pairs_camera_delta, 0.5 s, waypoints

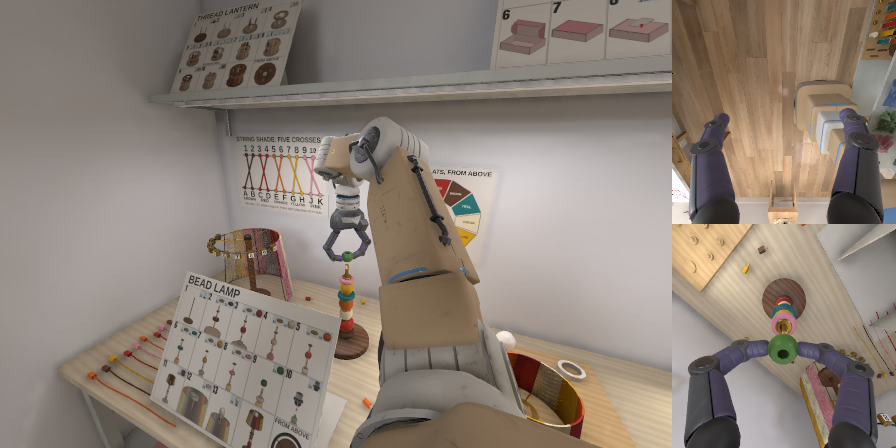R 29 98 710, 0 95 32, -92 13 -37, 25, tips 0 -22 130, 0 20 130. L -518 373 -170, 0 95 33, 36 -30 88, 126, tips 0 75 146, 0 -74 147. Base. Head -69 19. Camera 594, 0 -95 -33

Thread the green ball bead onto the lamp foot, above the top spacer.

R: position x=+0 y=+11 z=+4 rotation rx=-0.1 ry=-0.7 rz=-0.2 grip=-14 thumb thumb_x=+0 thumb_y=+7 thumb_z=-3 index index_x=+0 index_y=-11 index_z=-5 | L: position x=+0 y=+0 z=+0 rotation rx=+0.1 ry=+0.0 rz=+0.0 | head pan=+0.0 tilt=+0.2
